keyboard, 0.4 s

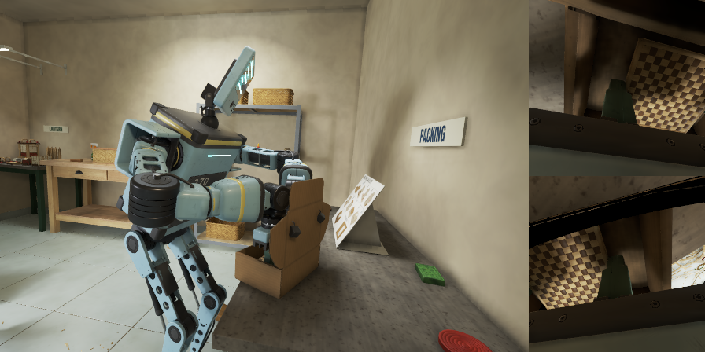R 32 347 683, -1 100 -1, -60 -1 -80, 0. L 110 347 795, 1 100 2, -58 2 -81, 0. Base. Camera 391, 1 12 99, 100 -5 0

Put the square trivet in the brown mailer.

R> a1 f24 s2 L> d1 f25 w2
